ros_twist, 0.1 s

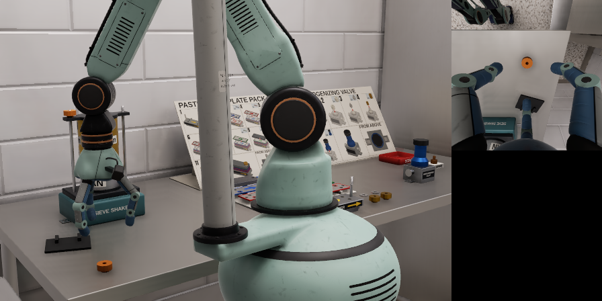R 229 285 107, -1 -1 -100, 51 86 -1, 90, tips 0 -53 147, 46 26 147, -46 26 146. Base. Camera -766 706 460, 79 -58 -20, -59 -81 0

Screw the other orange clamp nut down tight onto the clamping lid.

twist: {linear: {x: 0.000, y: -0.003, z: -0.081}, angular: {x: 0.00, y: 0.00, z: 0.00}}
gripper: {position: 0.074}
thumb: {thumb_x: 0.000, thumb_y: 0.123, thumb_z: -0.003}
index: {index_x: -0.098, index_y: -0.059, index_z: 0.001}
middle: {middle_x: 0.116, middle_y: -0.067, middle_z: 0.001}
cmd_vel: {linear: {x: 0.000, y: 0.000}, angular: {z: 0.00}}
